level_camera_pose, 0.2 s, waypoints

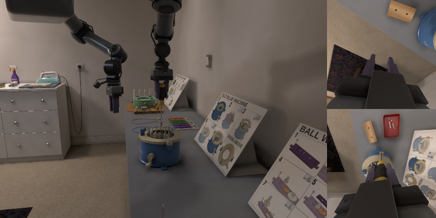R -8 200 1125, -1 100 0, 94 0 35, 30. L -245 284 1184, 0 100 0, 50 0 -87, 36. Base. Camera 473, 0 23 97, 100 -1 0
R498550531499600500594500535030 L439571546500600500550500413036 B500500500

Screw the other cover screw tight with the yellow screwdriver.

R498550531500600501568500573000 L439571546500600499551499414036 B500501500
